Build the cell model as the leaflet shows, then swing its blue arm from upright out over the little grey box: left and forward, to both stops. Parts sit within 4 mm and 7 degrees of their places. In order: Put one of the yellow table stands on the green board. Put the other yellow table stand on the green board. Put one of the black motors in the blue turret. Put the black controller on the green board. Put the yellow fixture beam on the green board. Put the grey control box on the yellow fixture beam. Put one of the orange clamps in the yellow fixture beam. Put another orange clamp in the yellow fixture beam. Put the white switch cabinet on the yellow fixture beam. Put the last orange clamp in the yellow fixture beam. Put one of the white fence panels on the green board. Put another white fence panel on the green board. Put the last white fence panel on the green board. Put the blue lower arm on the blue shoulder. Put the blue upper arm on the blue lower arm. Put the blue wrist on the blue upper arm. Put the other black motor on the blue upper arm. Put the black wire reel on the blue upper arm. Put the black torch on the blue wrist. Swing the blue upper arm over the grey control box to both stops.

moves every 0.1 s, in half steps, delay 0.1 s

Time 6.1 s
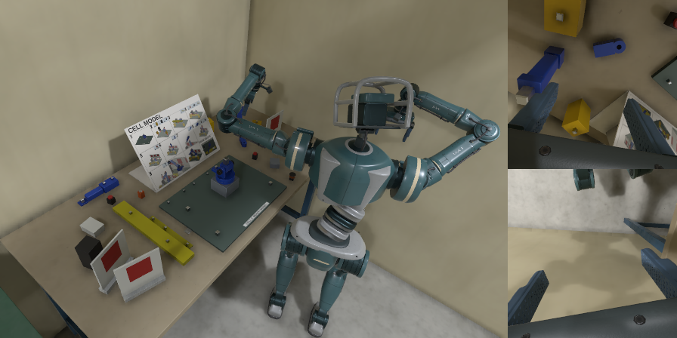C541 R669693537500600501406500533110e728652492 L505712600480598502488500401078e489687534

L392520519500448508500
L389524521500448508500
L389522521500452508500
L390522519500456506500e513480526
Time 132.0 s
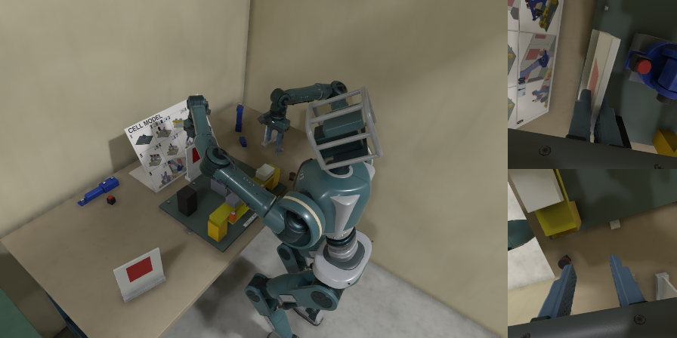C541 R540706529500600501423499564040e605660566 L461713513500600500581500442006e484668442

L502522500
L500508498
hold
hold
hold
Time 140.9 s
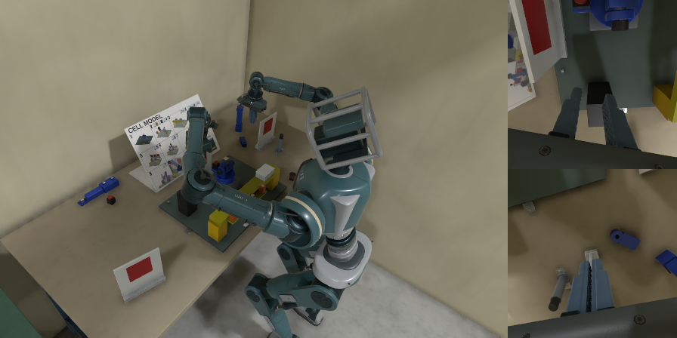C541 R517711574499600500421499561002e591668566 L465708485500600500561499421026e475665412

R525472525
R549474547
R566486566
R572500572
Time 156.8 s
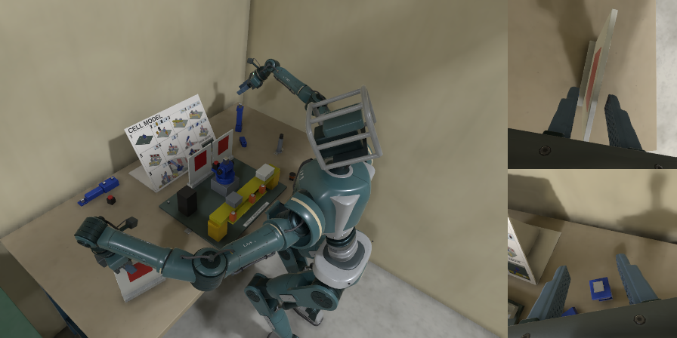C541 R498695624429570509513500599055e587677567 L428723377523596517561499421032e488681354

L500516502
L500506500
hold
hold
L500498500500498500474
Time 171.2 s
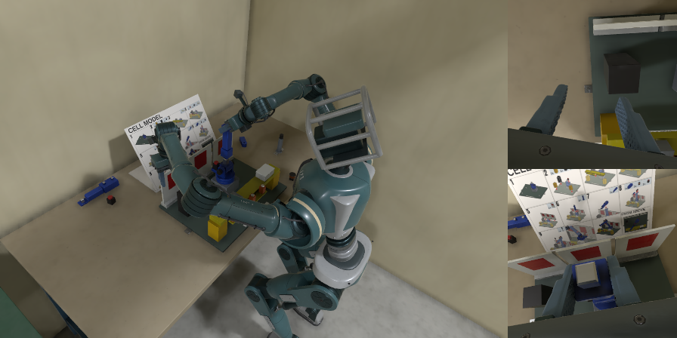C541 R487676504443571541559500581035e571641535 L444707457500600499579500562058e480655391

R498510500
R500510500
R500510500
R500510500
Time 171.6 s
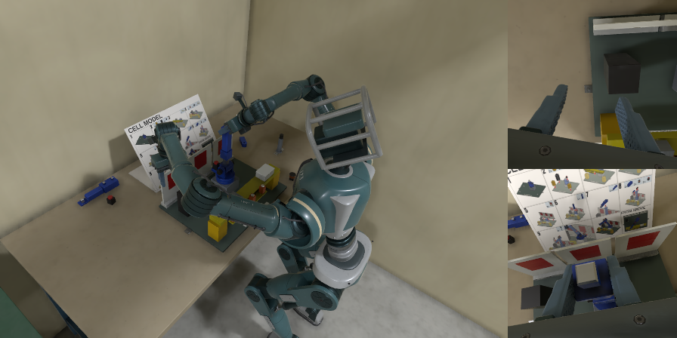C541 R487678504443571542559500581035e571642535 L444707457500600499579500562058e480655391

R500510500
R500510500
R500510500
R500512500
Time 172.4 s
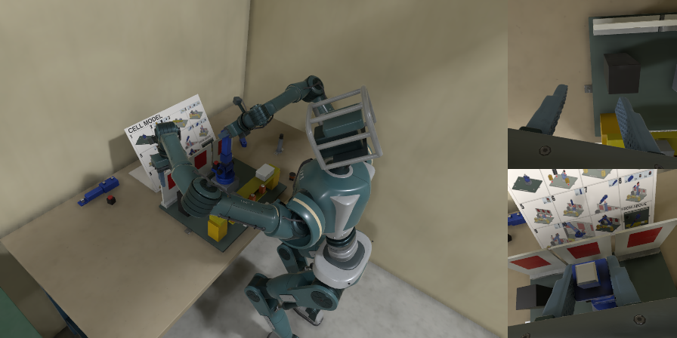C541 R487683504443571542559500581035e570644536 L444707457500600499579500562058e480655391

R502510500
R500510500
R500512500
R500512500
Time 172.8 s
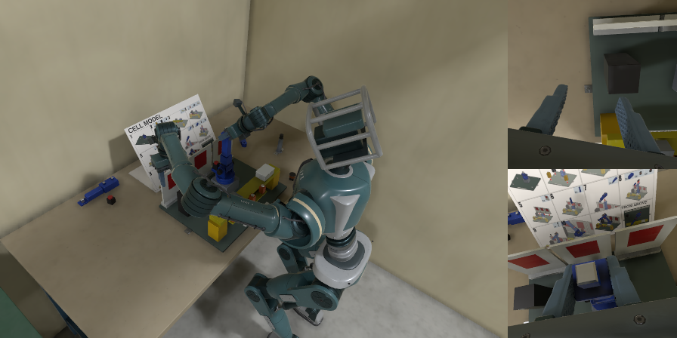C541 R487685504443571542559500580035e569644537 L444707457500600499579500562058e480655391

R500510500
R500508500
R500506500
hold
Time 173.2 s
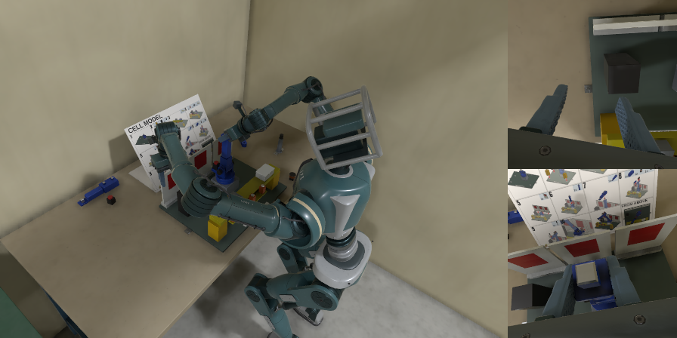C541 R487687504443570542559500580035e569645537 L444707457500600499579500562058e480655391

R500500500
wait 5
R500500500500500500520 L500500496500500500506
L494502480
L489506456500500502500
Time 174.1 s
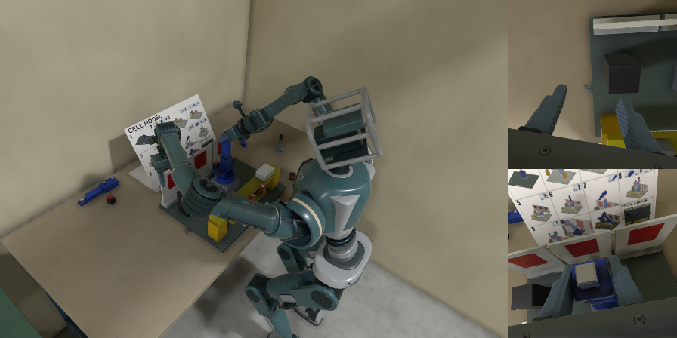C541 R487687504443570542559500580038e569645537 L444707456500600499579500562060e480655391

L482512428498500502500
R500494498 L476514407496500504500e504534430
R500476500 L472516397496500504500
R500454500 L472516393496500504500
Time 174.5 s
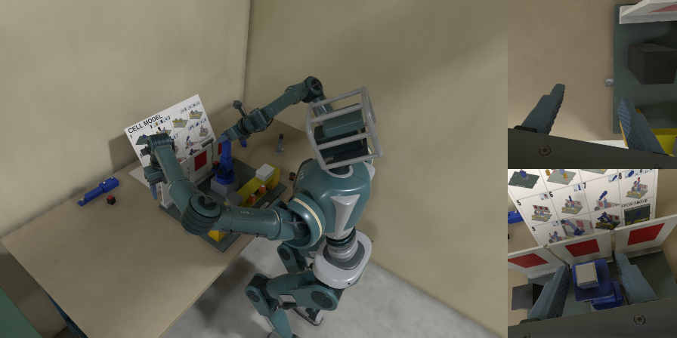C541 R487686504443570542559500581055e569645537 L440710440498600498579503562064e481659380

R500432502500500498500 L473516391496500506500
R500422504498502498500 L473516391494500506500
R505442528494506492500 L470516393494500506500
R511476556490508486500 L470516393494500506500
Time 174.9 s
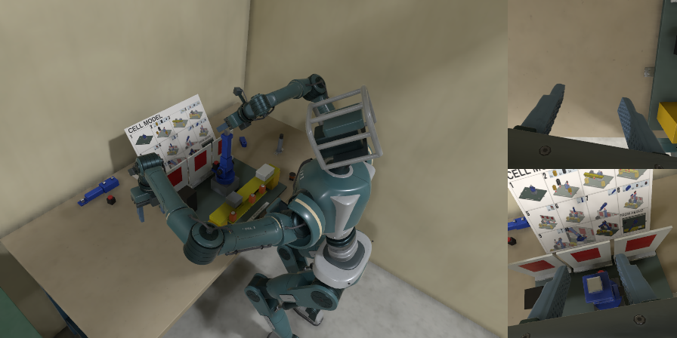C541 R487672504444572542560500580055e571641535 L434713417495600495579508561064e485668364

R516512584482514480500 L472516393496500506500
R520536596477518473500 L472516393496500506500
R522548601471522467500 L472516393496500506500
R522550601467524465500 L472516397494500504500
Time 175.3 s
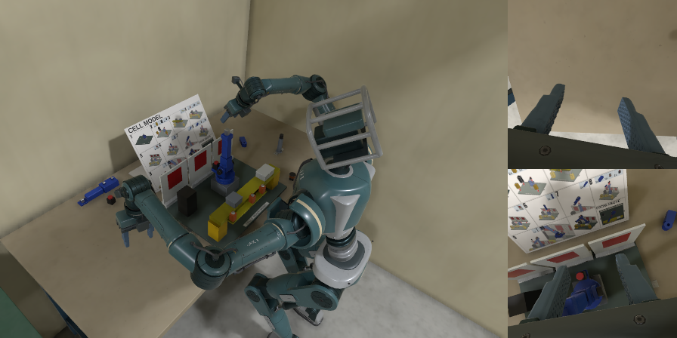C541 R491675522461585536568500573055e574645541 L428717394490599492578512561064e490677353

R522550599465526467500 L478514413496498504500
R522550599465524469500 L484510434
R522548597465522473500 L491504464
R520546592469520477500 L496502488
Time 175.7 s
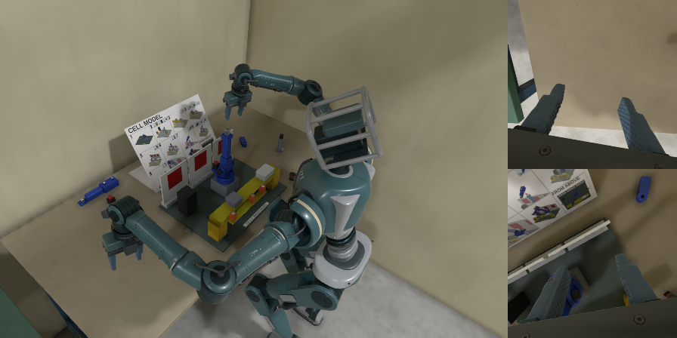C541 R495685543488598516580500560055e572654548 L424719377488599490578515561064e494684347

R516538580476516483500 L498500500498500500500
R511528562486510490500
R505516534494506496500 L500500500
hold
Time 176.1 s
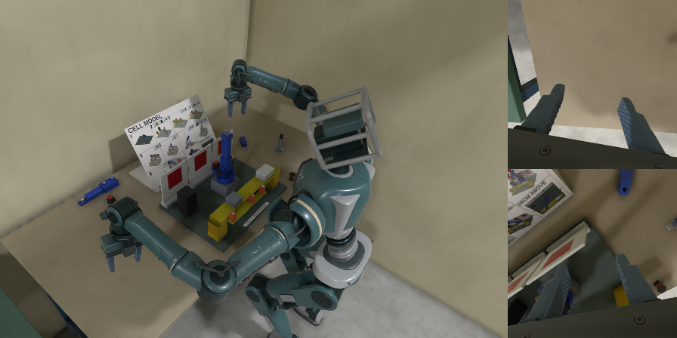C541 R498692558499600500586500552055e569661550 L424719377488599489578516561064e494684347

R500500500500500500500
hold
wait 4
R498500500
hold
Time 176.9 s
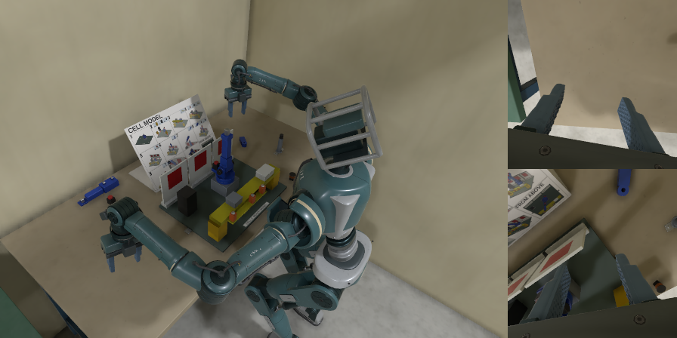C541 R498693559500600500586500551055e569661550 L424719377489599489578516561064e494684347

hold
R500500500
hold
B499501499
B498503494
B496506488
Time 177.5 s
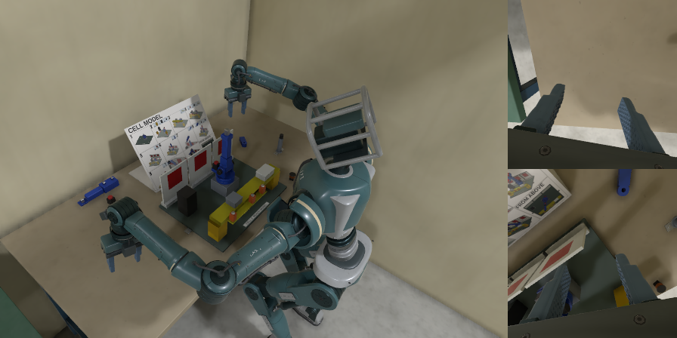C541 R498693559500600500586500551055e569661550 L424719377488599489578516561064e494684347

B493510482
B490514476
B488517469
B486520463
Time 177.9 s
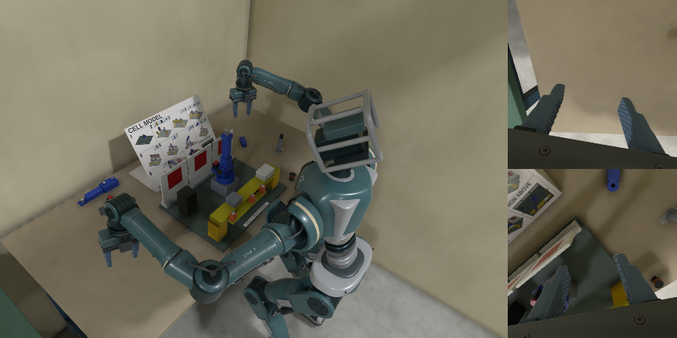C541 R505693558500600500589500546055e574661546 L420719381488599490581516556064e489684348

R500500500 B484523457
B483526452
B481529448
B479532443
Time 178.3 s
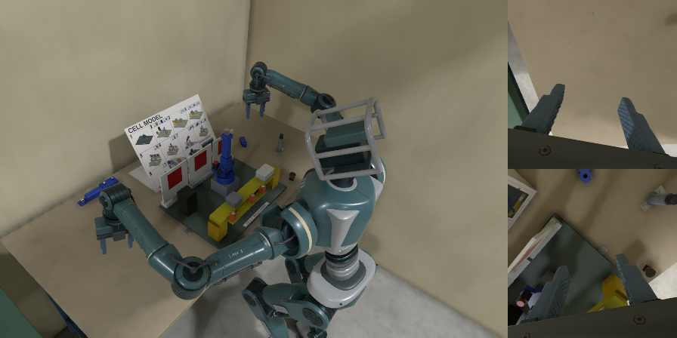C541 R520693557500600500594500534055e587661536 L413719392487599492588516545064e478684349

B478534439
B477536435
B476538432
B475539429
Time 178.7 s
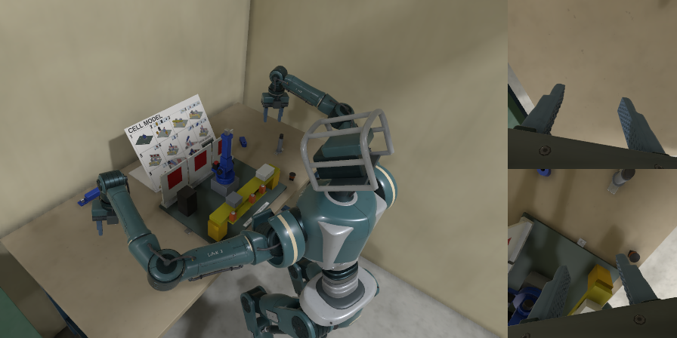C541 R540693550500600500599500517055e602661519 L405719408485599494595516528064e462684354

B474540427
B473541426
B473542425
B473543424
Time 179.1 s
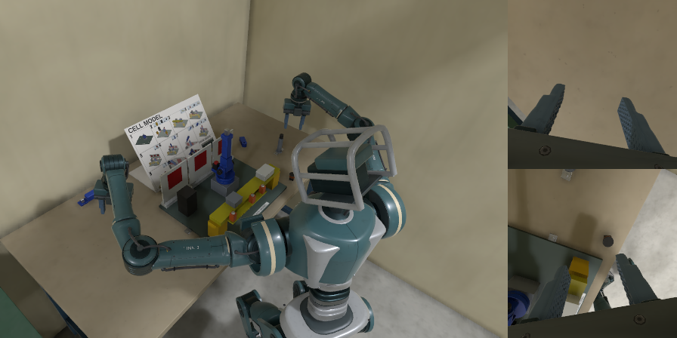C541 R563693538500600500600500495055e616661495 L400719428485599497598516507064e444684363

B473543423
B473542424
B474542426
B474541427
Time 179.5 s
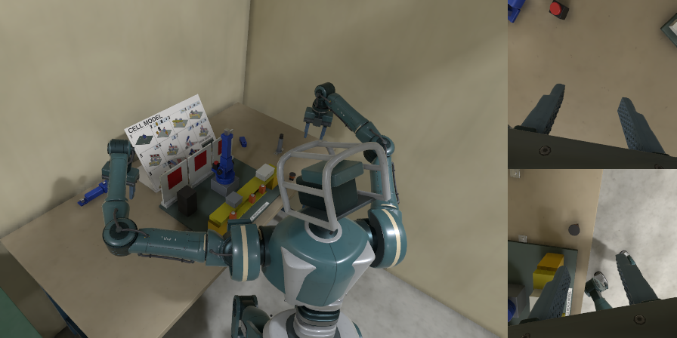C541 R582693521500600500596500473055e625661467 L400719450484599501598516485064e428684377

B475539429
B476537432
B477536436
B478534439
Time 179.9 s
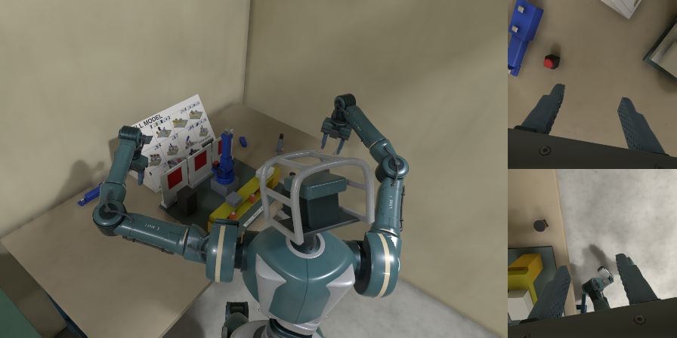C541 R597693502500600501589500454055e627661440 L404719470485599504593516466064e416684393

B479532443
B481529447
B483526453
B485523458
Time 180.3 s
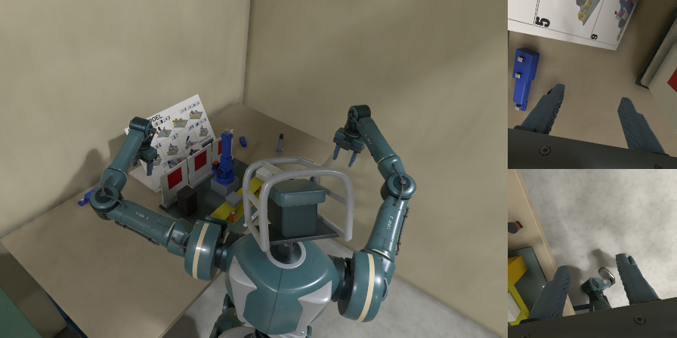C541 R605692485500600501580500440055e625661418 L409719485486599507586516451064e409684407

B486520463
B488516469
B490513476
B493510482
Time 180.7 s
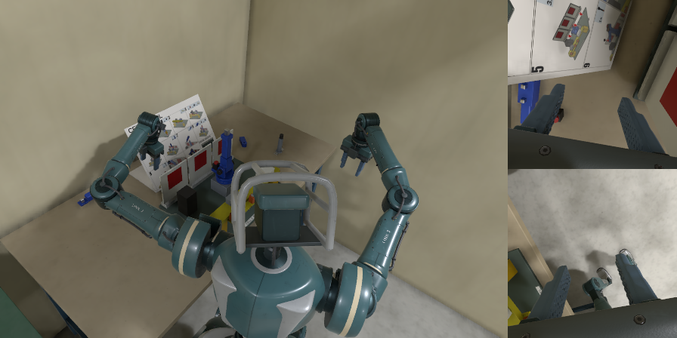C541 R609692474500600501574500432055e621661404 L414719493487599508580516443064e406684417

B496507488
B498503494
hold
hold
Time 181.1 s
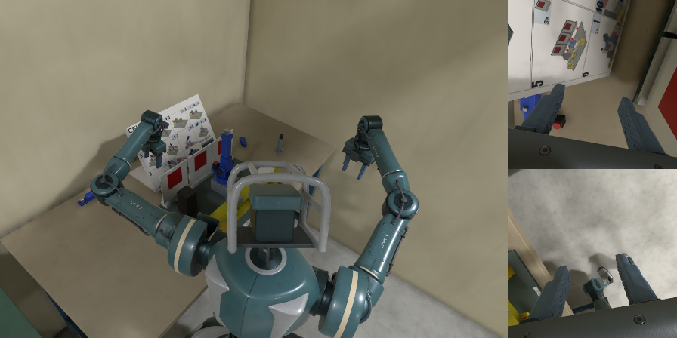C541 R610693470500600500571500430055e620661399 L415719496487599508579516440064e405684421

hold
hold
L498480500
L494458500
L478436499
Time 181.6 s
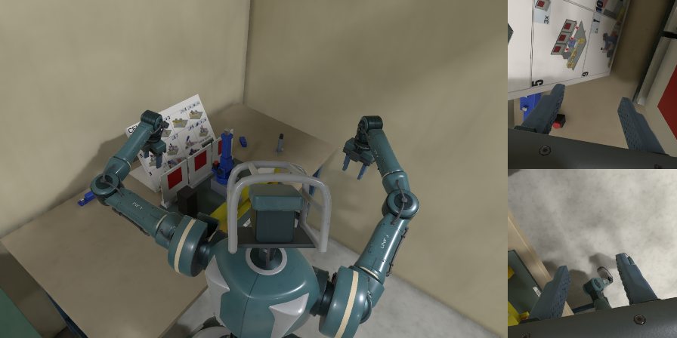C541 R610693470500600500571500430055e620661399 L416719496487599508579516440064e405684421

L458428497
L434434496
L416452494
L404472494
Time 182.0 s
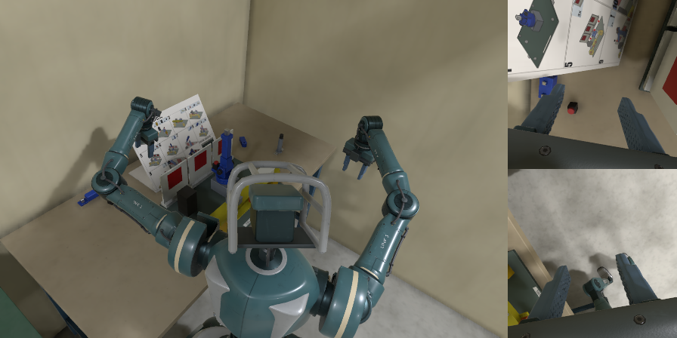C541 R610693470500600500571500430055e620661399 L407704495487599509579515440064e406680422

L398490494
L396504494
L398518496
L404536496
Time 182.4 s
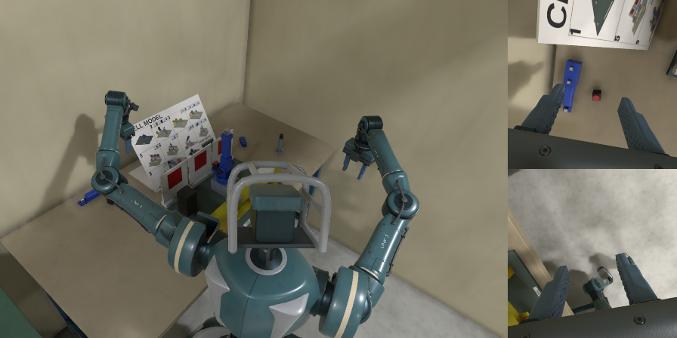C541 R610693470500600500571500430055e620661399 L387701494488599508579515440064e406678422

L412554496
L426572496
L442586499
L460596499
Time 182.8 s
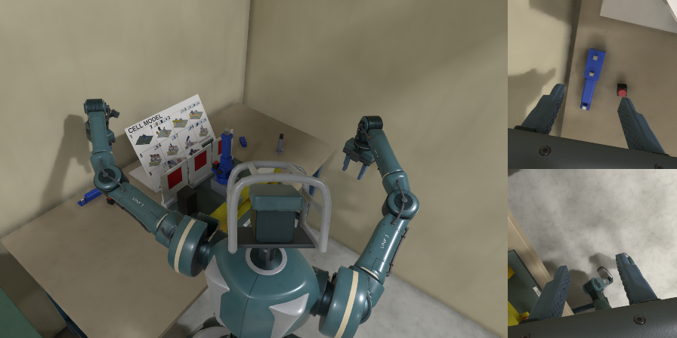C541 R610693470500600500571500430055e620661399 L369711493488599508579515440064e407679424

L474600499
L484594500
L492584500502498500500
L498564500
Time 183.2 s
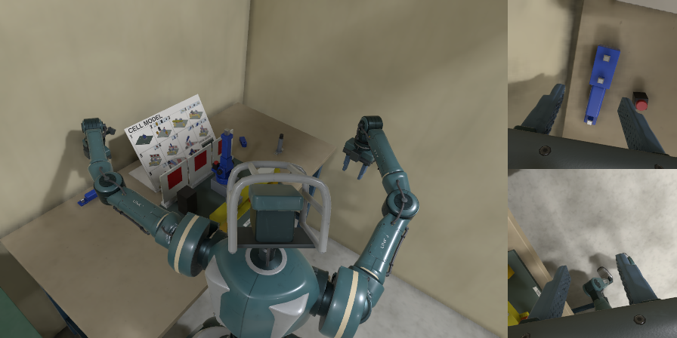C541 R610693470500600500571500430055e620661399 L362731492487599508579515440064e405686422

L500544498
L500520500
hold
hold
